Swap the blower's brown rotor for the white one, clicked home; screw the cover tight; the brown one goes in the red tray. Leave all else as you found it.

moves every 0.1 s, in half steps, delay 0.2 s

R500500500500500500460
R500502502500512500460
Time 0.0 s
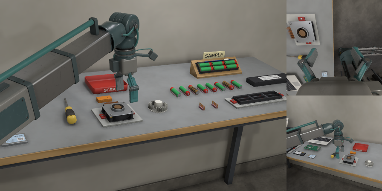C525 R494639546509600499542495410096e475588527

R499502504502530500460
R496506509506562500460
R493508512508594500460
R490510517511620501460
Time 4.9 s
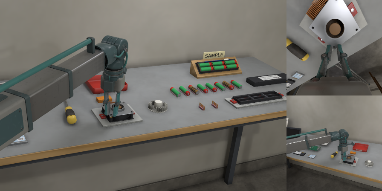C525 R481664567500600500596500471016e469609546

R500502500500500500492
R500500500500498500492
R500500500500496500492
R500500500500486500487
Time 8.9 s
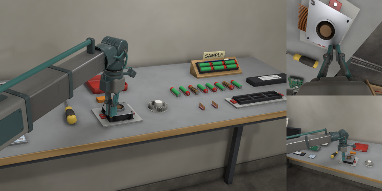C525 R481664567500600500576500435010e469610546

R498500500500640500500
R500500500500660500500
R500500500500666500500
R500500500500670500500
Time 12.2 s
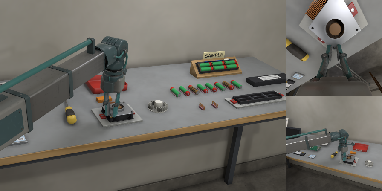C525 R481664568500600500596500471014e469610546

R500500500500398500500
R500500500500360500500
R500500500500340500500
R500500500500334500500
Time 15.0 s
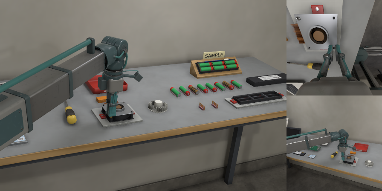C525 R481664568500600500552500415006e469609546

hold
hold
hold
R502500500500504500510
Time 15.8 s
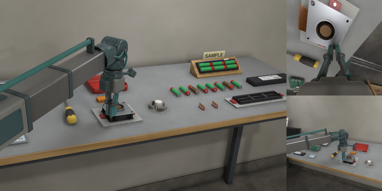C525 R481664568500600500574500433008e469609546

R498500500500660500500
R498500500500666500500
R498500500500668500500
R500500500500670500500
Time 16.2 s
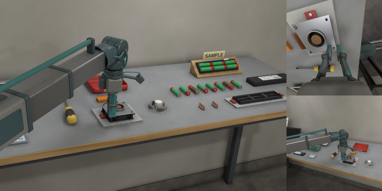C525 R481664567500600500513500401014e470609546

R500500500500670500500
R500500500500670500500
R500500500500670500500
R500500500500670500500
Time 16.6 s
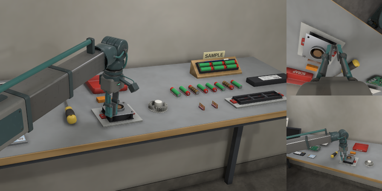C525 R481664568500600500439500421014e469609546

R500500500500670500500
R500500500500670500500
R500500500500670500500
R500500500500670500500
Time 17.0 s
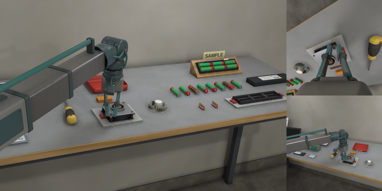C525 R481664567500600500400500509014e469609546

R500500500500670500500
R500500500500670500500
R500500500500670500500
R500500500500670500500
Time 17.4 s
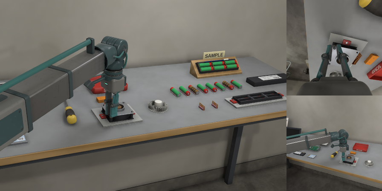C525 R481664568500600500445500584014e469609546

R500500500500670500500
R500500500500670500500
R500500500500672500500
R500500500500672500500
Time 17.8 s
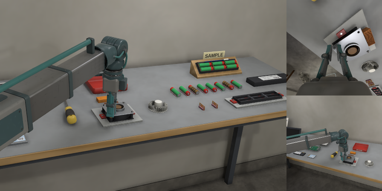C525 R481664568500600500531500595014e469609546

R500500500500670500500
R500500500500670500500
R500500500500662500500
R500500500500620500500
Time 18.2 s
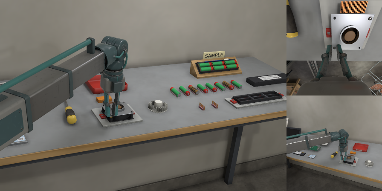C525 R481664568500600500594500534014e469609546

R500500500500572500500
hold
hold
hold
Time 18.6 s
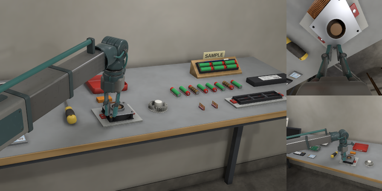C525 R481664568500600500596500473014e470609546

hold
R500500500500496500486
R500500500500486500500
R500500500500444500500
R500500500500398500500
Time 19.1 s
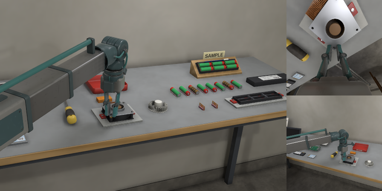C525 R481664568500600500596500471014e470609546

R500500500500360500500
R500500500500340500500
R500500500500334500500
R500500500500330500500
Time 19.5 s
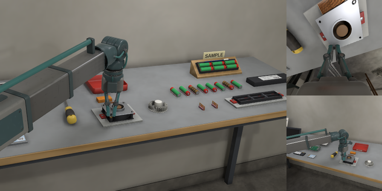C525 R481664568500600500599500511006e469609546

R500500500500330500500
R500500500500330500500
R500500500500330500500
R500500500500330500500
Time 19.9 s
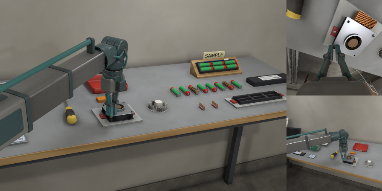C525 R481664568500600500554500584006e469609546

R500500498500330500500
R500500498500330500500
R500500498498330500500
R500500498498330500500
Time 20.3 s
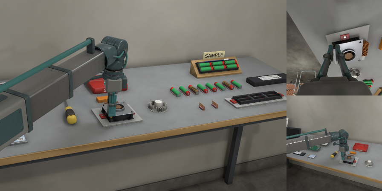C525 R481664568500600500468500595006e469609546

R500500498498330500500
R500500498500330500500
R500500498500330500500
R500500498500330500500
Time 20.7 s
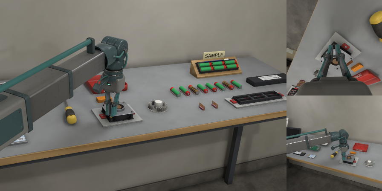C525 R481664568500600500406500534006e469609546

R500500498500330498500
R501500498500330498500
R501500498500330498500
R501500498500330500500
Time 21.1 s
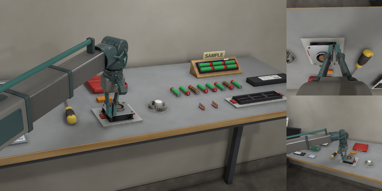C525 R481664568500600500415500448006e469609546

R501500498500330500500
R502500500500330500500
R502500500500330498500
R502500500500338498500
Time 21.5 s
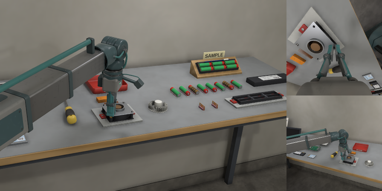C525 R481664568500600500488500401006e469609546

R502500500500380498500
R502500500500428500500
hold
hold
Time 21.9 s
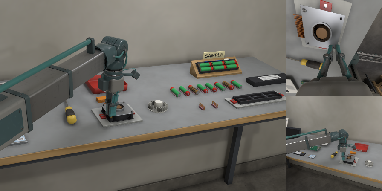C525 R481664568500600500566500425006e469609546

hold
hold
R500500500500504498510
R500500500500514498508
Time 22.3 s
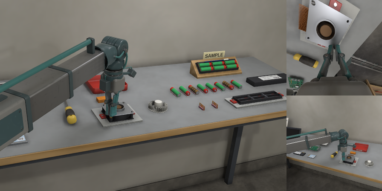C525 R481664568500600500576500435006e469609546

R500500500500556498500
R500500500500602500500
R500500500500640500500
R500500500500660500500
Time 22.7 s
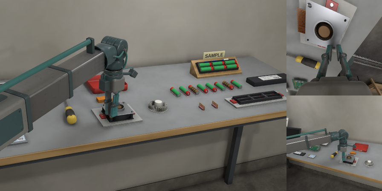C525 R481664568500600500567500425014e469609546

R500500500500666500500
R500500500500670500500
R500500500500670500500
R500500500500670500500
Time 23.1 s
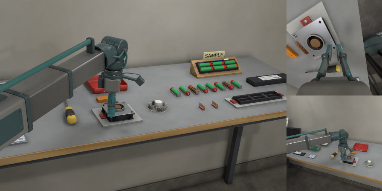C525 R481664568500600500491500400014e469609546

R500500500500670500500
R500500500500670500500
R500500500500670500500
R500500500500670500500
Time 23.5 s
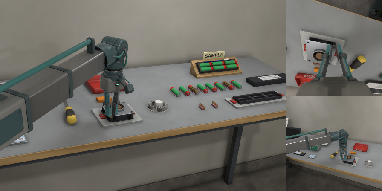C525 R481664568500600500416500445014e469609546

R500500500500670500500
R500500500500670500500
R500500500500670500500
R500500500500670500500
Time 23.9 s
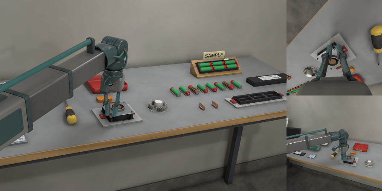C525 R481664568500600500405500531014e469609546

R500500500500670500500
R500500500500670500500
R500500500500670500500
R500500500500670500500
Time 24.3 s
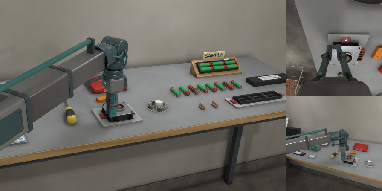C525 R481664568500600500465500594014e469609546

R500500500500670500500
R500500500500670500500
R500500500500670500500
R500500500500670500500
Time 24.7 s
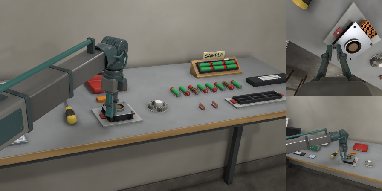C525 R481664568500600500552500586014e469609546

R500500500500670500500
R500500500500662500500
R500500500500622500500
hold
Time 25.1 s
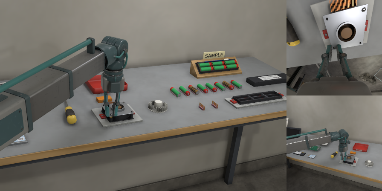C525 R481664568500600500599500513014e469609546

hold
hold
hold
hold
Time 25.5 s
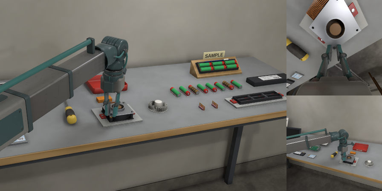C525 R481664568500600500596500471014e469609546

R500500500500498500486
R500500500500486500500
R500500500500446500500
R500500500500398500500
R500500500500360500500
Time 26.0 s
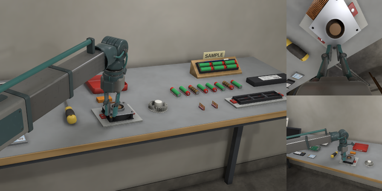C525 R481664568500600500596500472012e469609546

R500500500500340500500
R500500500500334500500
R500500500500330500500
R500500500500330500500
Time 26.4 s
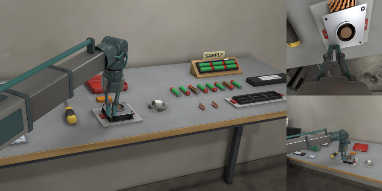C525 R481664568500600500595500532006e469609546

R500500500500330500500
R500500500500330500500
R500500500500330500500
R500500500500330500500
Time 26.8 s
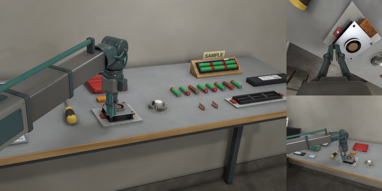C525 R481664568500600500534500594006e469609546

R500500498500330500500
R500500498500330500500
R500500498500330500500
R500500498500330500500
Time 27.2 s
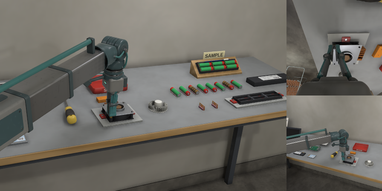C525 R481664568500600500448500585006e470609546

R500500498500330498500
R500500498500330498500
R500500498500330498500
R500500498498330500500
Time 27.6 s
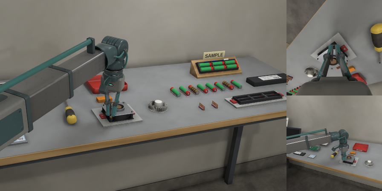C525 R481664568500600501401500512006e470609546

R501500498498330500500
R501500498500330500500
R501500498500330500500
R501500498500330500500
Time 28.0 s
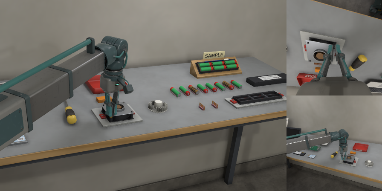C525 R481664568500600500429500430006e469609546

R502500500500330498500
R502500500500330498500
R502500500500338498500
R502500500500380500500
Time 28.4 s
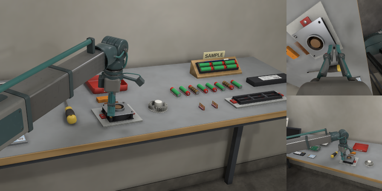C525 R481664568499600500510500401006e470609546

R502500500500428500500
hold
hold
hold
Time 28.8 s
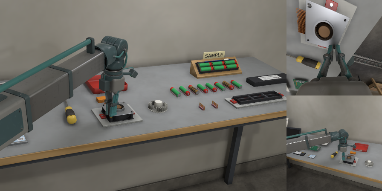C525 R481664568500600500573500431006e469609546

hold
R500500500500504500510
R500500500500514500508
R500500500500556500500
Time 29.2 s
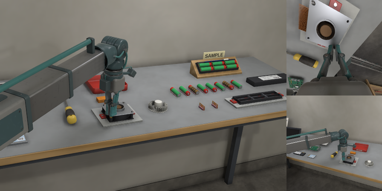C525 R481664568500600500576500435006e469609546

R500500500500602500500
R500500500500640500500
R500500500500658500500
R500500500500664500500
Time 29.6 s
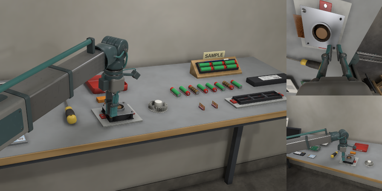C525 R481664568500600500553500415014e470609546

R500500500500668500500
R500500500500668500500
R500500500500668500500
R500500500500668500500
